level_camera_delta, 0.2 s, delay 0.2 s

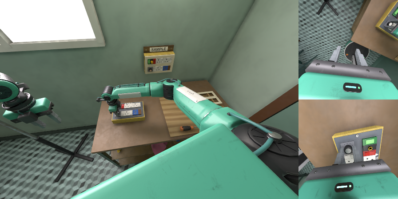R -241 633 424, 0 100 1, -11 -1 99, 27. L -434 397 212, -1 100 0, 92 1 40, 48. Base. Head -24 49. Camera 714, 0 75 66, 100 0 0

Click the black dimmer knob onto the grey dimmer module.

R500511501499500500474 L499501502500500500500 B500500500 E501500
